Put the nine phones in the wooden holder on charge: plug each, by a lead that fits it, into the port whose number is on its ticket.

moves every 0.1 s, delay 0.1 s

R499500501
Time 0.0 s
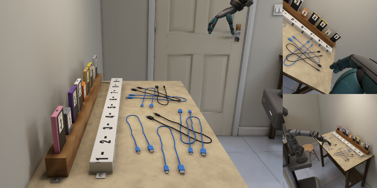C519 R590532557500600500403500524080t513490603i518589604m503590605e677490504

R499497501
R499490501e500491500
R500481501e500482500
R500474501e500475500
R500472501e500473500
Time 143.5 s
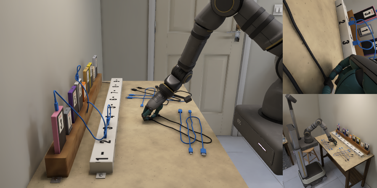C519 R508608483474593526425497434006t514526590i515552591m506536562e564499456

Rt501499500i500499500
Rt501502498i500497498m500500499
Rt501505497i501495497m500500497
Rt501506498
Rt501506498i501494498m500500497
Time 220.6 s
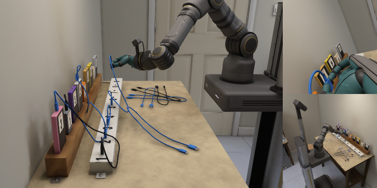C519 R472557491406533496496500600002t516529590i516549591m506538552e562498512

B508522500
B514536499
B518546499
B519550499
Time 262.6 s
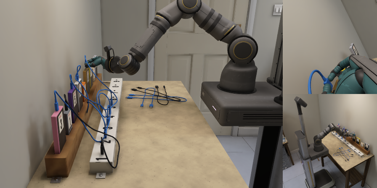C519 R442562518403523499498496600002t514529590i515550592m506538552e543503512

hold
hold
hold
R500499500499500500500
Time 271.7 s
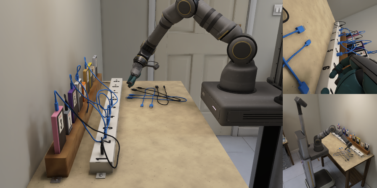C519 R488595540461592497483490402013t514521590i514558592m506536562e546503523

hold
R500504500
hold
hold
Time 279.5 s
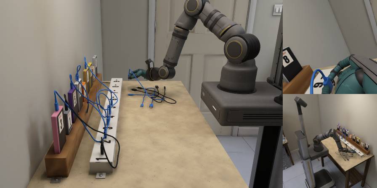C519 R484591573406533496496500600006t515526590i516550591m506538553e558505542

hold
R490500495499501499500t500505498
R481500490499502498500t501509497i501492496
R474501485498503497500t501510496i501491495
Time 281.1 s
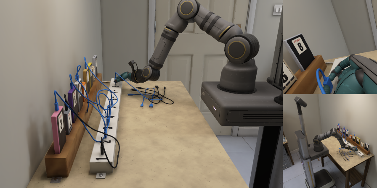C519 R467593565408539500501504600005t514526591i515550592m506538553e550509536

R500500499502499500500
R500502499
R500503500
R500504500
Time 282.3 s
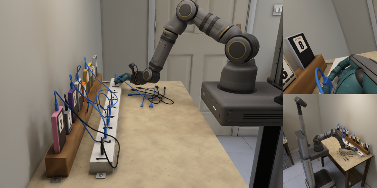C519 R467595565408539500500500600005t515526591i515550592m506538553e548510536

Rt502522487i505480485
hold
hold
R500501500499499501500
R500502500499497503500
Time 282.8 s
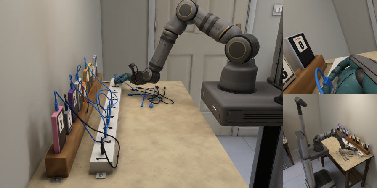C519 R467595565408539500500500600005t515526591i515550592m506538553e549511536

R500503500
R500504500501498502500
R499505500502499500500
R499506500503500500500
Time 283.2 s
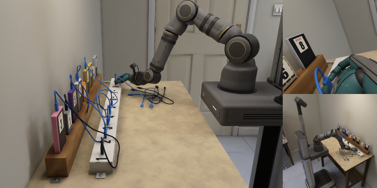C519 R468595565407536498498500600005t515526591i515550592m506538553e549511537

R499507499
R499507499502500500500
R499508499
R499508499
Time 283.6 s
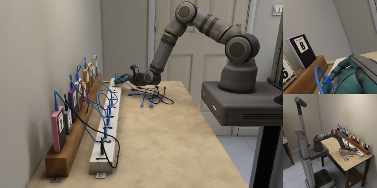C519 R467595565406535499498497600005t517526591i515550592m506538553e548513537

R499509499
R499509499
R499510499
R499509499
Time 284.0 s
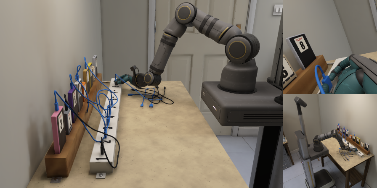C519 R468596565406535499498496600005t518526591i515550592m506538553e547514537

R499510499
R499509499
hold
R499507499
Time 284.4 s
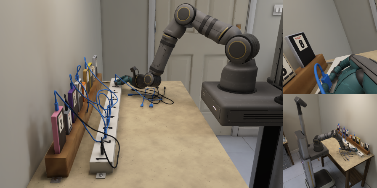C519 R468597565406535499498496600005t519526591i515550592m506538553e547514537

hold
hold
R499506498504500501500
R500506497507499503500
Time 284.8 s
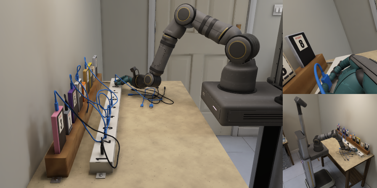C519 R468597565406535499498495600005t519526591i515550592m506538553e547515537

R499507498506496503500
R499506499501494502500
R499506499499496501500
R499507499500500500500t499522486
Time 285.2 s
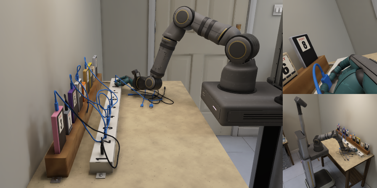C519 R468598565405532497493490599005t519526591i515550591m506538552e546517538

R499507498502505500500
R499507497504508499500
R499508497504508499500
hold
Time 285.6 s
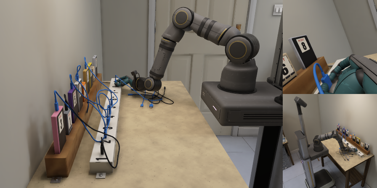C519 R468598565405531505500486599005t519527591i515550592m506538553e545518537

R499508499499500499500
R499509499497496499500
hold
R499509499497497499500
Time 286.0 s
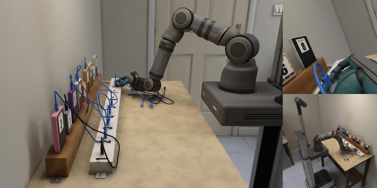C519 R468598565405531503499487599005t519527591i515550592m506538553e545518537

hold
hold
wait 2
R499505499497500499500t499517490i504484490
R499501499494500499500t499506497i501494497
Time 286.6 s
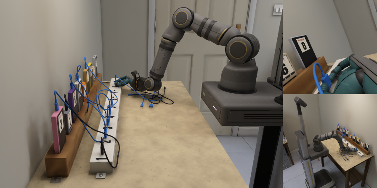C519 R468598565405531502498488599005t519527591i515550592m506538552e545518537

R499499499492500499500t500499500i500501500
R501497499492500500500t500498500
R510495499i500502500
R520493499497499500500t501497500i500502500
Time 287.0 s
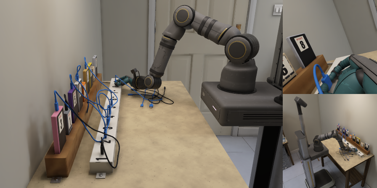C519 R468597565406533500498494600007t519526591i515552592m505538553e547516537

R527491499501497499500t499495500i499506499m500499501
R527490499505493498500t497496500i499505500m500499504
R521491499512486496500t496498500m500500505
R514493499519478493500m500500505
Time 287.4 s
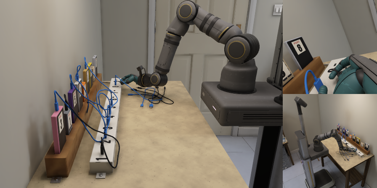C519 R475595564406534497495495600013t518521591i514557591m506537554e550511538

R509494499524474492500t498500500m500500505
R508494498526472491500m500499504
R507494498527472491500m500499503
R506494497528472491500
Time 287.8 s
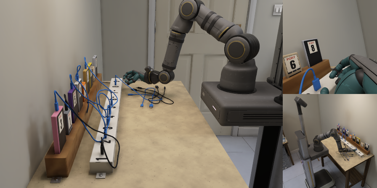C519 R479593563412544482468473590013t515521591i514558592m506537560e552508539

R506494496529472492500
R505494495529473494500
R505493495529473495500
R504494495529472496500
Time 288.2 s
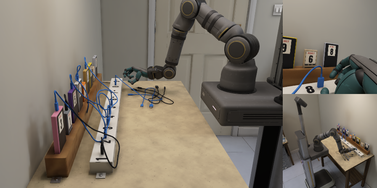C519 R482591561426561472436449558013t515521591i514558592m506536562e553506538

R504494494529472497500
R504494493528471498500
R503494493527471498500
R503493493527470498500
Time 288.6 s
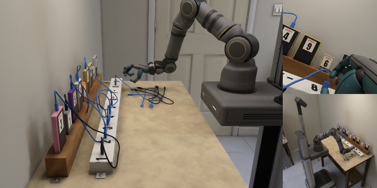C519 R484589560436571472424439520013t515521591i514558592m506536562e553505537

R503494493527470498500
R503493493526470499500
R502494493525469498500
R502493492525469498500
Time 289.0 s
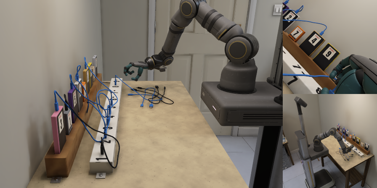C519 R485588557446581476424441474013t515521591i514558592m506536562e552505535

R502494492525468497500
R502494491524468496500
R502494491524468495500
R503495491524468494500
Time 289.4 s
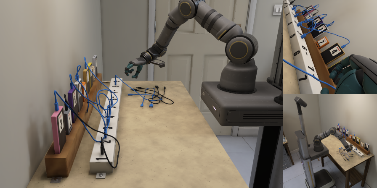C519 R486586555456588482440456433013t515521591i514558592m506536562e550504532

R503497491524468493500
R503501491523469491500
R502508492519474492500
R501513493515480493500
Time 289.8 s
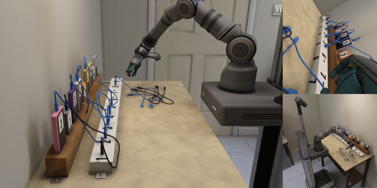C519 R488585552467594494468483407013t515521591i514558592m506536562e548504527

R501512496509488496500
hold
hold
hold
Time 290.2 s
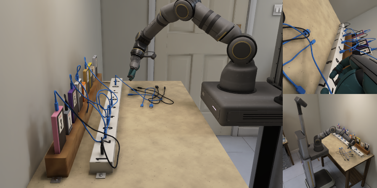C519 R488589551473596501485497401013t515521591i514558592m506536562e545505524

hold
R496521501500492499500
R494540503500485498500
R494539503500486498500
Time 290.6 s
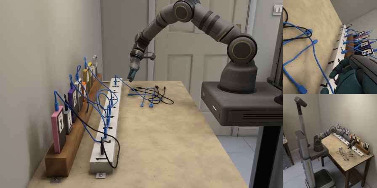C519 R488592551474596500489497401013t515521591i514558592m506536562e544507524

R497523502
hold
hold
hold
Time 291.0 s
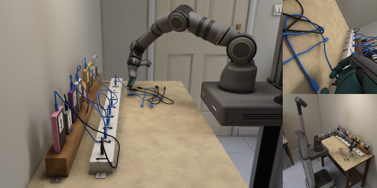C519 R487600551475597498499497400013t515521591i514558592m506536562e540516528

R502508500500500501500t499502500i500498500
R503515500t500503499i501497499
R503521500t500502500i500498500
R502521501501500501500t500503499i500497499
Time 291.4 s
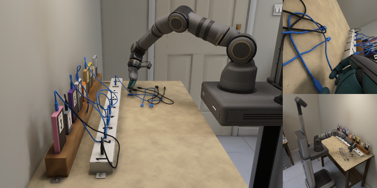C519 R487604551474597497499497400010t514523590i515555591m506536562e540518528

R501517501t500501500i500500501
R500511500t500499500i500501500
R500506500500500500500t500499500
hold
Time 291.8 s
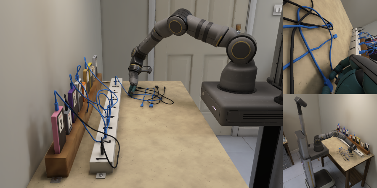C519 R488608552474596498499498400009t514524590i515555591m506536562e539520529

hold
Rt500499501i500501501
hold
hold
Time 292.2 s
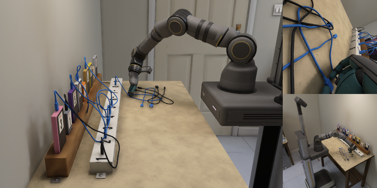C519 R488608552474596498499498400009t514524590i515555591m506536562e539520529

Rt500504501i500496501
hold
hold
Ri501496500
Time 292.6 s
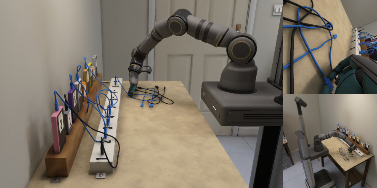C519 R488608552474596498499498400005t514527590i515552591m506536562e539520529

Rt501502500i501496500
hold
Rt501499500i500499500
Rt501503499i500496499m500500499
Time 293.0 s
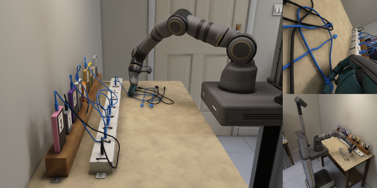C519 R488608552474596498499498400002t514528590i516550591m506536562e539520529

Rt501506497i501493497m500500497
hold
Rt501507497m500500497
Rm500500497
hold
